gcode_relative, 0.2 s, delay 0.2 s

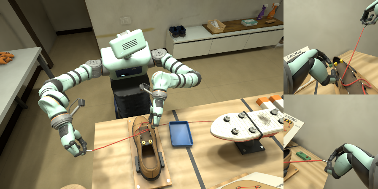R 803 -221 222, 40 40 -82, 90 -1 44, 0, tips 15 31 90, 17 43 91, 6 37 56. L 725 23 162, 39 -42 -82, -90 1 -43, 11, tips 14 -23 91, 15 -56 92, 5 -36 62. Base. Camera 1032 -52 705, -67 10 -74, 21 98 -6

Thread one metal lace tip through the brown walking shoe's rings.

T1 G91 G1 X4.8 Y-11.9 Z5.2 A-0.1 B-0.1 C0.0 S0.0
T2 G91 G1 X3.0 Y-2.6 Z4.0 A0.1 B0.1 C-1.4 S10.8
